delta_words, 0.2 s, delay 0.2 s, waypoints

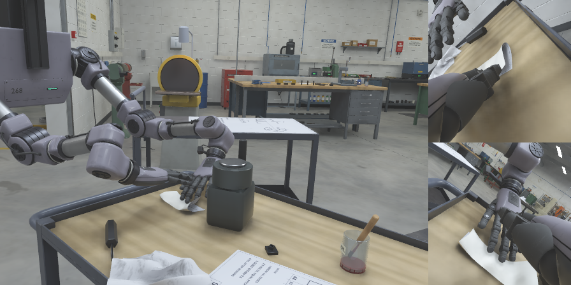R -142 397 936, 26 94 23, 69 -35 64, 29, tips 55 104 74, 30 143 97, 5 153 103, -20 145 97, -44 120 88. L -22 450 1079, 4 99 -14, 49 10 86, 30, tips 56 -104 74, 30 -143 96, 5 -154 100, -20 -145 97, -44 -122 85. Base. Camera 1267, 1 23 97, 100 -3 0

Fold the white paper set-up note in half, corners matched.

R right 26 up 23 away 18 tipaway 4 cw 3 tipright 5 close 1t500500500i500500500m500499501r500499500l500500499 L down 3 away 2 tipaway 1 ccw 1 tipright 1 close 15i500502502m500506507r500499499l500500500 B500500500
